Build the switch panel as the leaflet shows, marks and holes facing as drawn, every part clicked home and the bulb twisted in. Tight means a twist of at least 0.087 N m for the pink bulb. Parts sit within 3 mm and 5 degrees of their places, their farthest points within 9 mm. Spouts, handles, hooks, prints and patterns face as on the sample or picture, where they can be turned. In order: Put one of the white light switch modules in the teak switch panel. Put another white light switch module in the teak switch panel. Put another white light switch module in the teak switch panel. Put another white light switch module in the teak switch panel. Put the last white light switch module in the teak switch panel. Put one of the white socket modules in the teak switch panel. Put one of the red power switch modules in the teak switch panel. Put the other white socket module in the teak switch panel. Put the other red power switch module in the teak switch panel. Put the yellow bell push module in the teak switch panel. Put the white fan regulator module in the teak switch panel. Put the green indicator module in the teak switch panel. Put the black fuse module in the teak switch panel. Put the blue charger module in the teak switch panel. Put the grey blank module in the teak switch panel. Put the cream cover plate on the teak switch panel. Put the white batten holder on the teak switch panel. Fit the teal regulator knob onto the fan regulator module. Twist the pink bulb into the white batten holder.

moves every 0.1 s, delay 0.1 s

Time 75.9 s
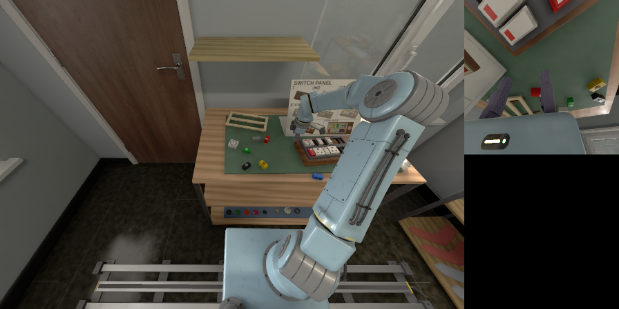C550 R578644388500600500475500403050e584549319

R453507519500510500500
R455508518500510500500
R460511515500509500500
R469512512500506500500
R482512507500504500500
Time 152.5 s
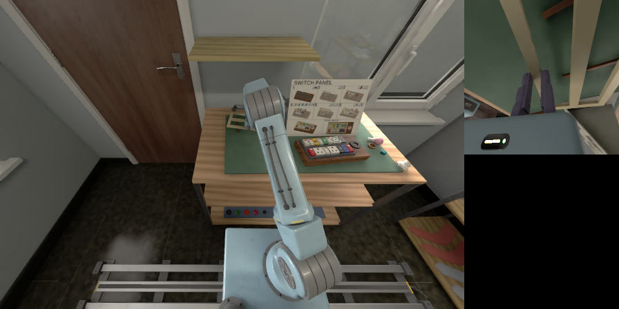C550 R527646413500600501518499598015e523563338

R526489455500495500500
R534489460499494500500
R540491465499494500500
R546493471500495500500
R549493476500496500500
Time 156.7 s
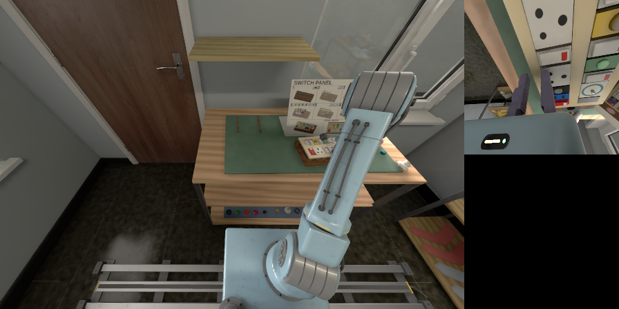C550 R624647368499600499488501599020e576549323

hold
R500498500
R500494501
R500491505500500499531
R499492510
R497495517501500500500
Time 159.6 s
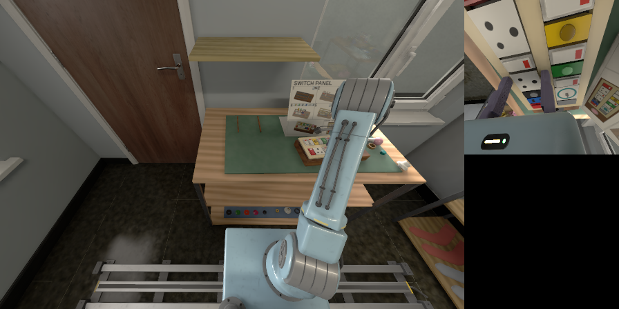C550 R623648381501600500488500599051e576555330

R500491500
R500484500
R500483500
R500485500
R500491500
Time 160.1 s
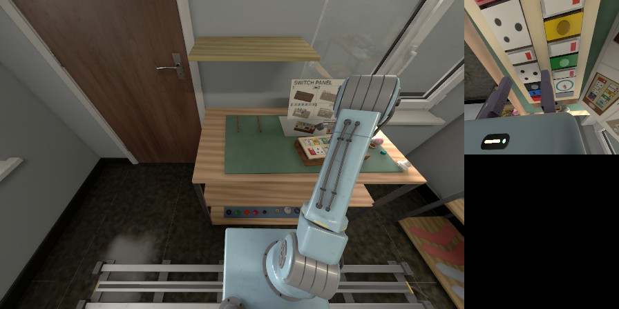C550 R623642380500600500488500599051e575552327

hold
hold
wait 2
B500495500
B500487500
B500477500
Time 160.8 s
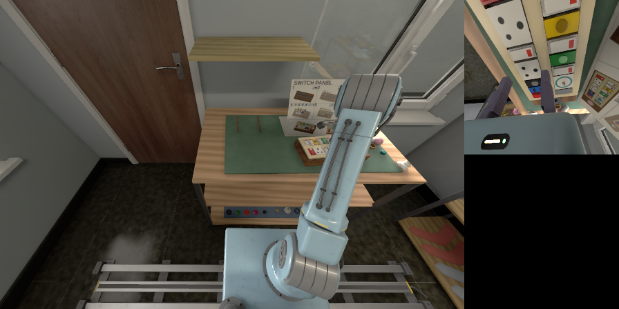C550 R623640380501600500488500599051e575551326

B501468500
B501460501
B500453501
B500446501
B501442500
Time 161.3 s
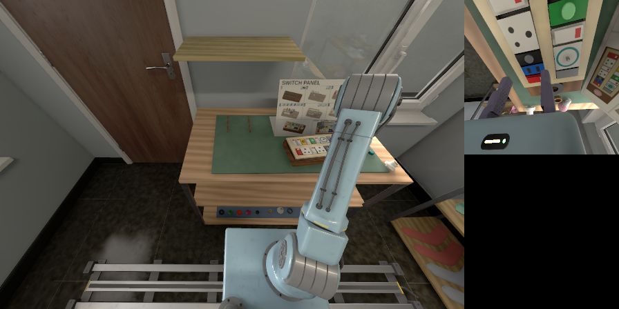C550 R623640380501600500488500599051e575551327

B501438500
B501435501
B501434501
B501433501
B501435500
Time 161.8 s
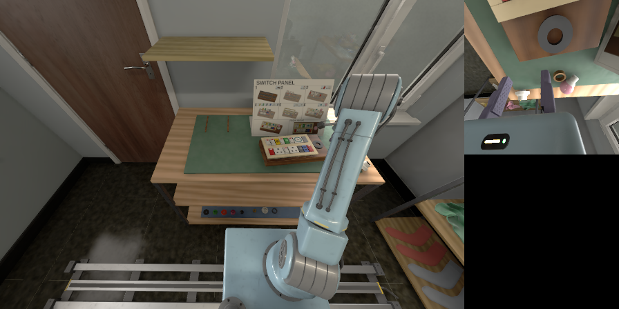C550 R623640380500600500488500599051e574551326

B500438500
B500441501
B501447501
B501454500
B500461500
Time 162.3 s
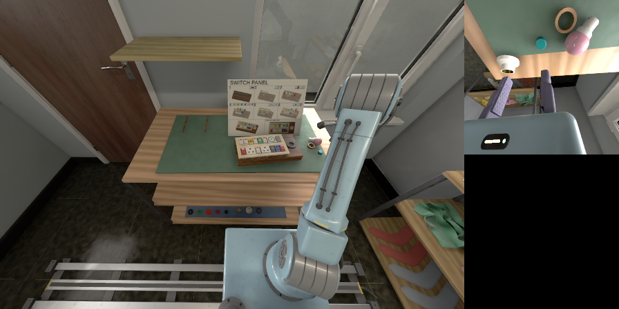C550 R623640380500600500488500599051e574552326

B500468500
B500478500
B500487500
hold
hold
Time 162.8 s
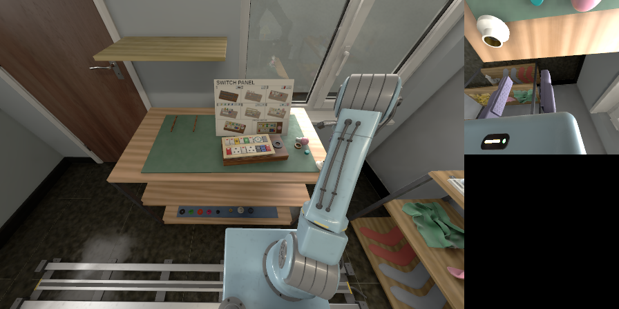C550 R623640380500600500488500599051e574552327

hold
hold
hold
R500496500
R500492499500500501500
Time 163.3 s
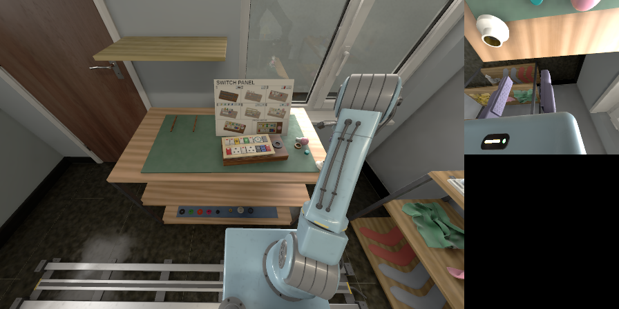C550 R623640380500600500488500599051e574551326

R498493495500499505500
R497497490500498509489
R495504485500497514500
R493511480501496519500
R492518476501495523500
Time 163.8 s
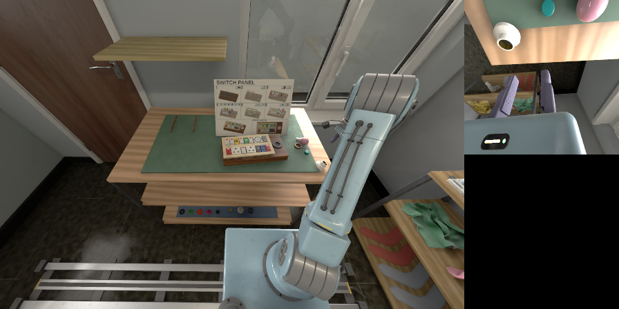C550 R621639375484599500485498599040e579550323

R492520475501494524500
R492519479502495520500
R493516484502497515500
R493513489501498510500
R495509495500499505500
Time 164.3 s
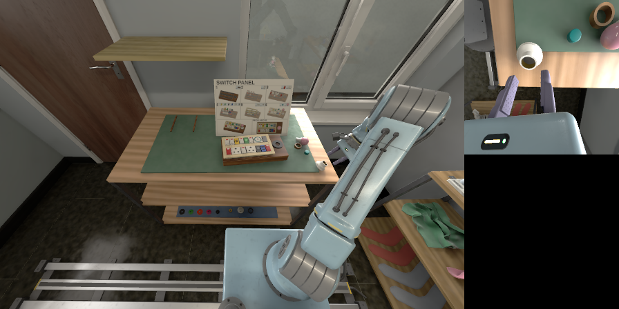C550 R617649364450587500480488597040e594555319

R497504499
R499502500
R500501500
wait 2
R498503500
R496506499500500499500
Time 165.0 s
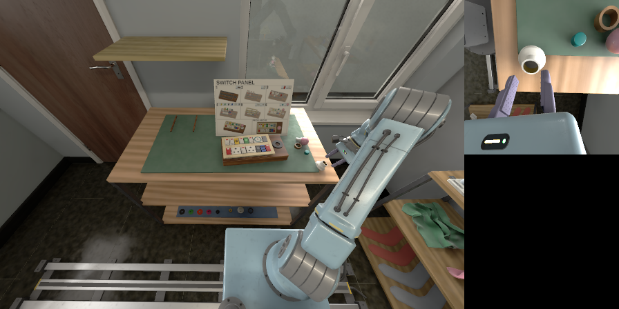C550 R616651363448586500479488597040e596556319

R493510499
R491512498500500499500
R493512499
R496507499
R498503500
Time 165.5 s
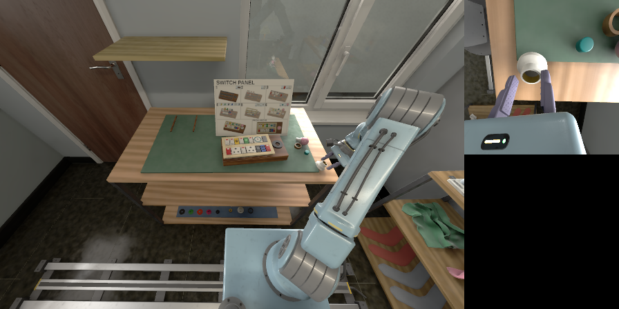C550 R612656363449586500479488597040e595557321

R499501500
hold
R500500500500500500460
hold
hold
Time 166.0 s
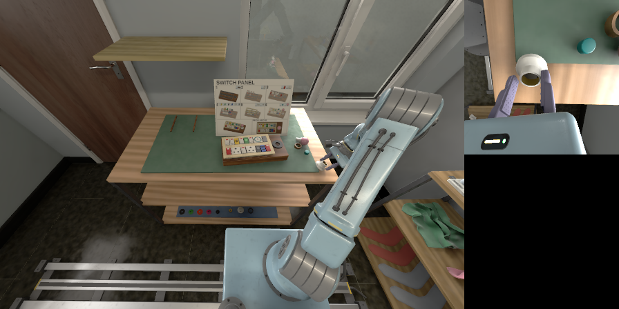C550 R612657363450586500479488597037e595557321

R500500500
hold
hold
R500499500
R500495500
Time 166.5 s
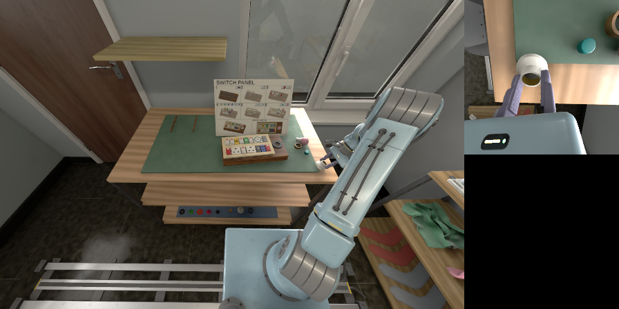C550 R612657363450586500479488597030e595557321

R498489501500500499500
R489483505500500497500
R479479511500500494500
R468480517500500491500
R461484521500500488500
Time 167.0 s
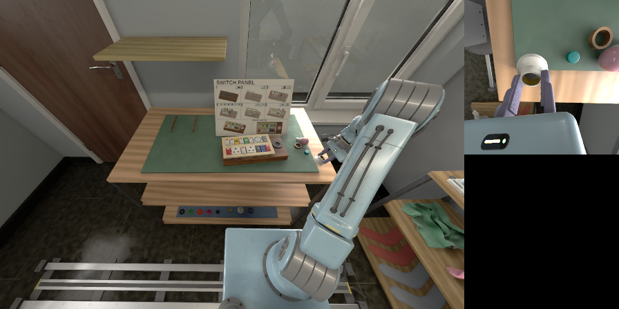C550 R605649366455589500479489597030e588552320

R458487523500500487500
R456488524500500487500
R457491523500500488500
R457492523500500488500
R457492523500500487500
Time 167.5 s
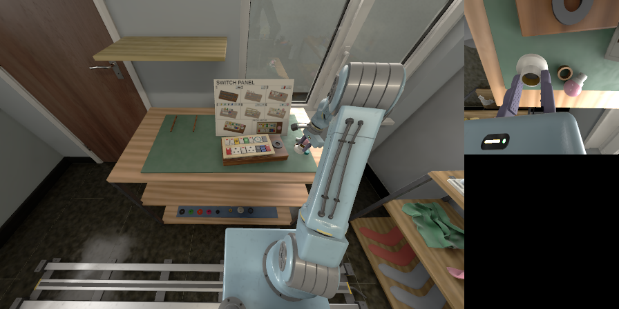C550 R582643379477597500476495597030e565544321

R457492523500500487500
R462495521500500489500
R469498516500500491500
R480501511500500494500
R489503506500500497500
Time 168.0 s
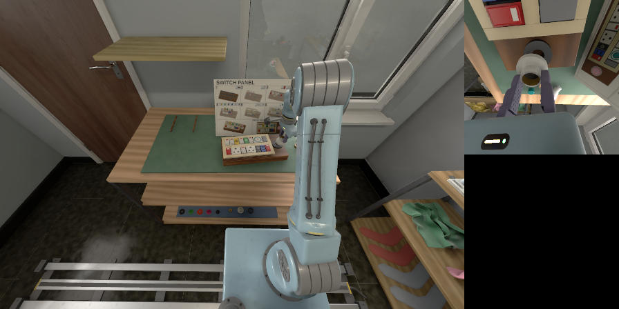C550 R562640390499600500476500597030e544545324

R496503503
R498502501500500499500
hold
hold
hold
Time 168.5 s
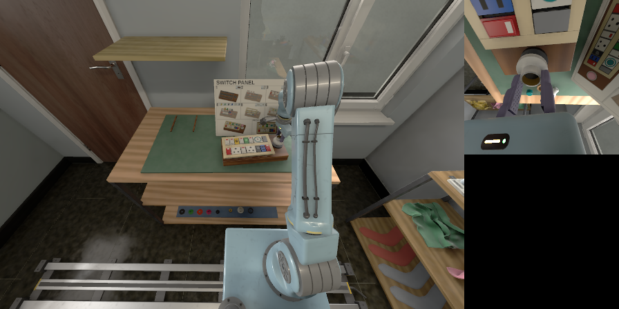C550 R560641391500600500476500597030e542546325

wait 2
R501504500
R501509501
R501513501
R500514500
R500513500
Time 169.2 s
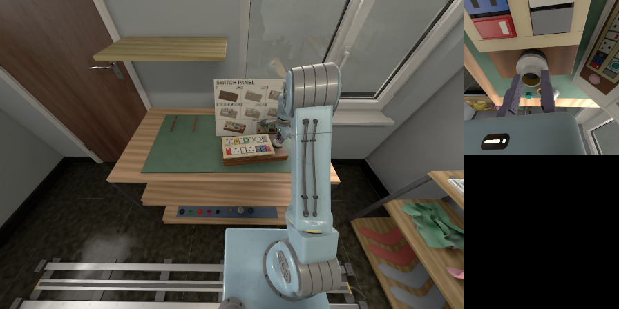C550 R561645391500600500476500597030e542547327

R501514499
R500512499
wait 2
R500506499
R500501499500500500510
R500500499500500500506
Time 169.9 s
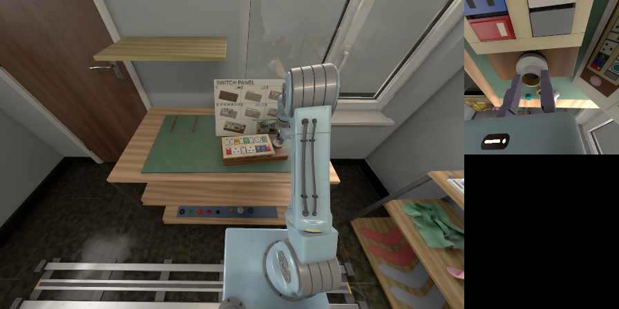C550 R561646391500600500476500597030e542548327

hold
hold
hold
R500500500
R500498501
R500490501
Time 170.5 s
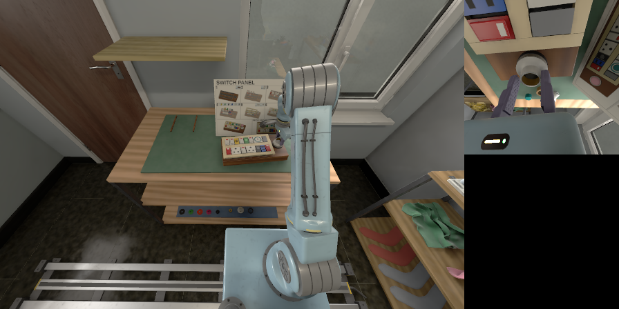C550 R561646391500600500476500597037e542548327

R500482500
R503482499
R509487499
R521496497
R532504494500500500495
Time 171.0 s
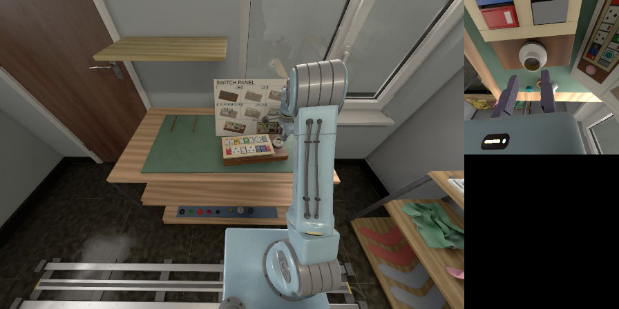C550 R564638391500600500476500597037e543545324

R542512492
R545516492
R547519492
R547520492
R541519492
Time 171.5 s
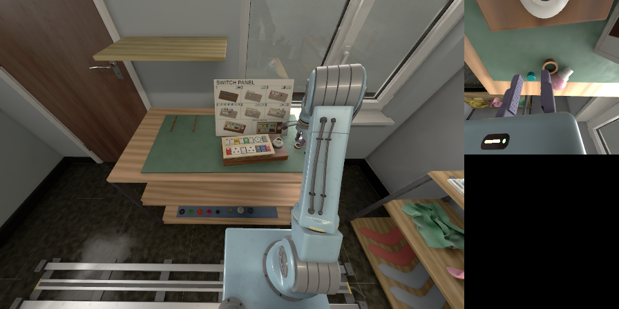C550 R587646387500600500476500597032e554547327

R534518494500500500500
R522514496
R511510498
R504506499
hold
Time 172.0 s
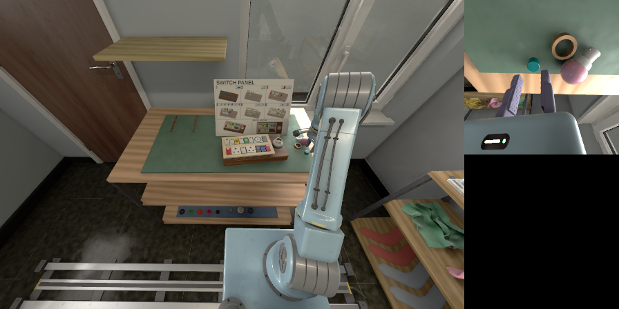C550 R600654384500600500476500597032e564552330

hold
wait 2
R500503499
R500507499
R500511499
R500514499
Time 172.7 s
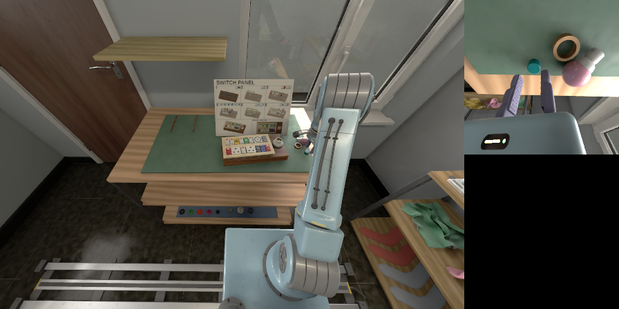C550 R600655384500600500476500597032e565553331

R500512499
R500509499
hold
R501501500
hold
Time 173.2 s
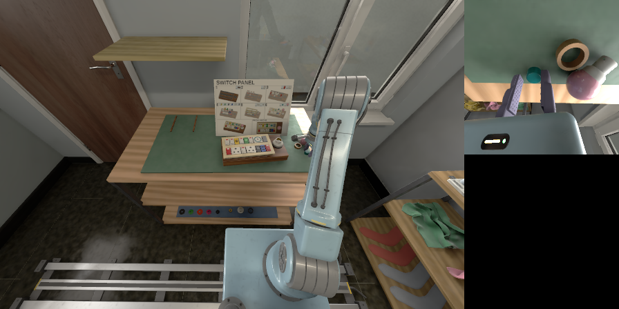C550 R600661383500600500476500597032e566555333

R500500500500500500468
hold
hold
hold
hold
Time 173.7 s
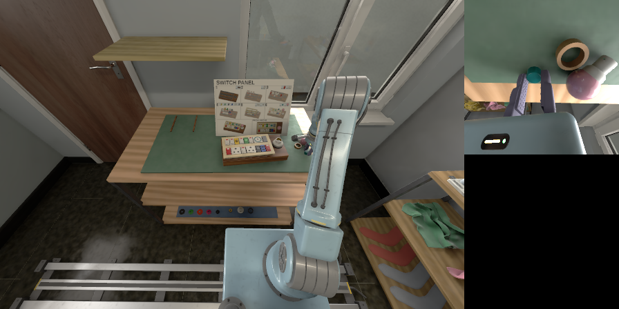C550 R600661384500600500476500597022e566555333

hold
R500497500
R500492500
R497482500
R493472501
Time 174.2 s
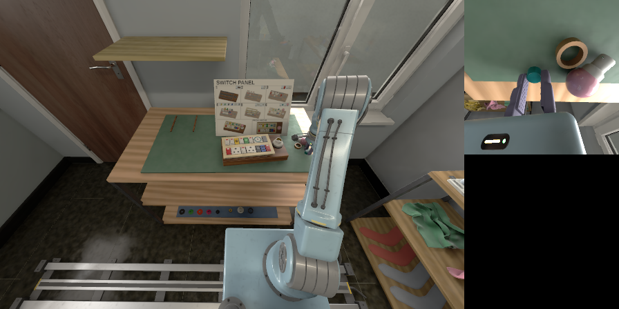C550 R600659383500600500476500597022e565555332

R483467503
R470467506
R459471507
R455479508
R452487508
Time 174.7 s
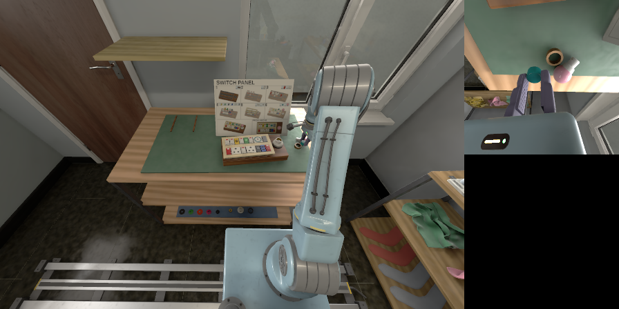C550 R588643386500600500476500597022e556546326

R450491509
R449494509
R449496509
R448497509
R448498509
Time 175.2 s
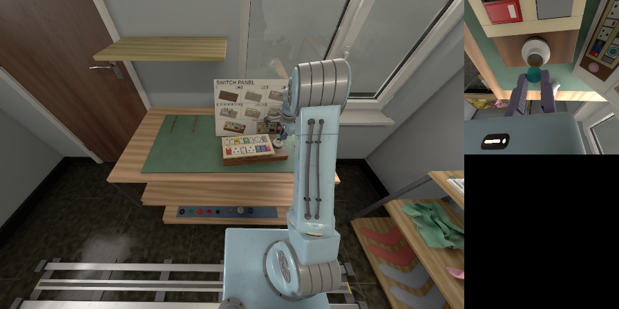C550 R561638391500600500476500597022e542544323

R453501508
R458505507
R469509505
R483509503
R494508501
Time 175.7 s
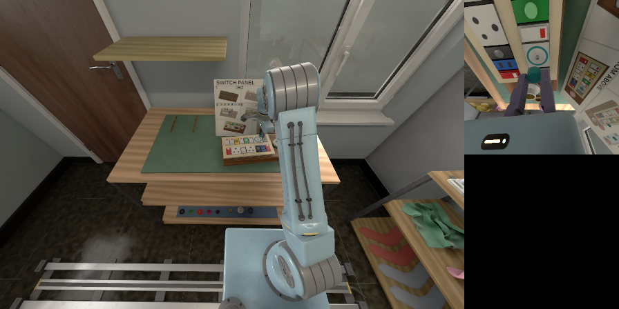C550 R537639395500600500476500597022e531547324

hold
R499501500
hold
R500500500
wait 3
R500505500
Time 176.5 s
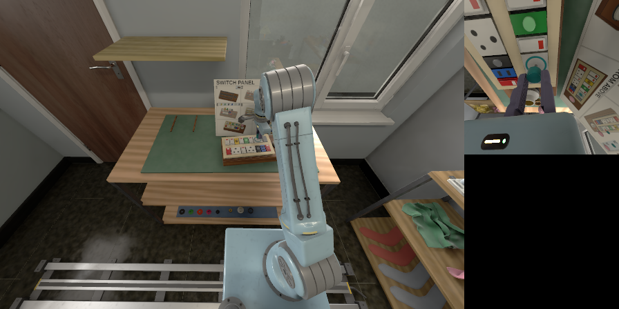C550 R536641395500600500476500597022e530548325

R500511501
R500516501
R500516500
R500516500
R501519500
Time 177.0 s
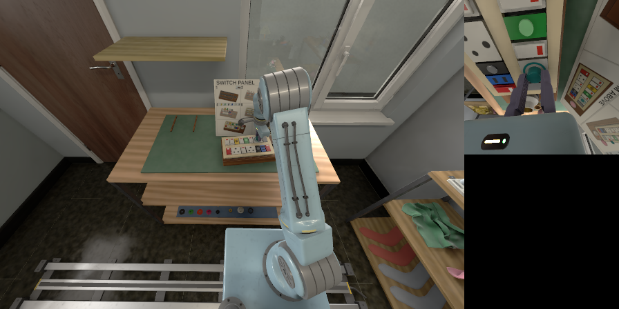C550 R535646396500600501476499597022e529550328

R501520500
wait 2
R501510500
R501502500500500500510
R501500499500500500506
hold
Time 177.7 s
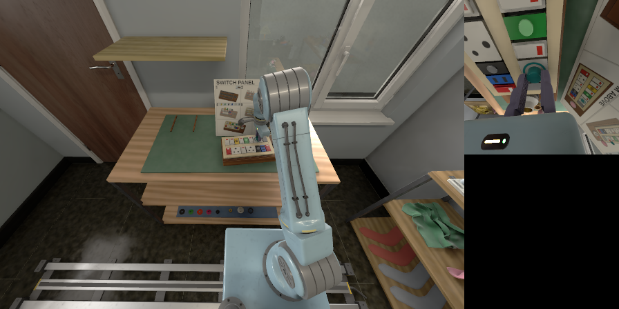C550 R535646395500600500476500597029e529550327

hold
hold
R500500500
R500499501
R500491501
R501482501
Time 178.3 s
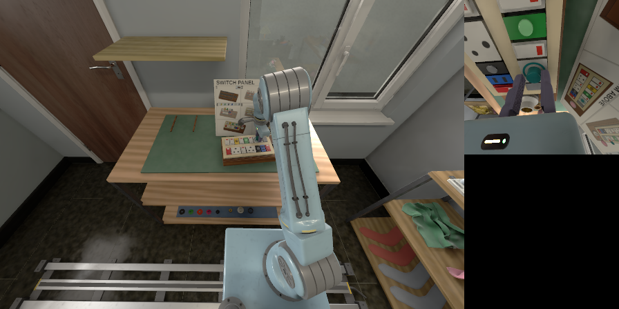C550 R535646395500600500476500597028e529550327

R503476500501500501500
R508475500501501503500
R520479501502504507500
R531487503502506510524
R542496503503508514500
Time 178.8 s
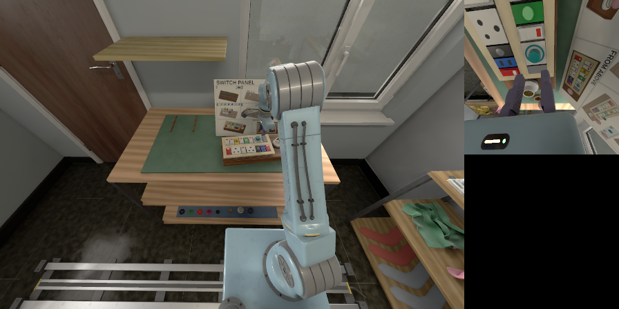C550 R540634396495600502478497598028e534545323

R547503503503509516500
R549509503503509517500
R547512503502509517500
R548512503502509517500
R549512503502508517500
